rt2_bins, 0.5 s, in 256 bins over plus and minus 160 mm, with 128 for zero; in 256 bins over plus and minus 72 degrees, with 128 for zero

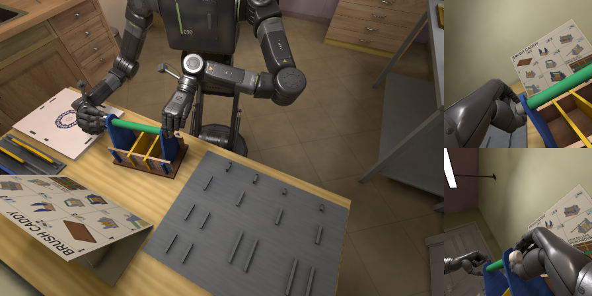R 459 -249 180, 9 100 3, 86 -9 50, 21, tips 15 27 124, 21 63 125, 4 64 125, -12 58 122, -28 59 109. L 476 -6 185, 41 -17 -90, -90 6 -42, 14, tips 15 -25 124, 15 -64 125, 7 -45 63, -10 -43 56, -22 -42 51. Base. Camera 868 255 720, -56 -12 -82, -19 98 -1

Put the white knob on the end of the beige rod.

0 128 128 128 128 128 128 238 128 128 128 128 128 128 128 128 128 128 128 128 128 128 128 128 127 128 128 128 128 254 128 128 128 128 128 128 128 128 128 128 128 128 128 128 128 128 128 128
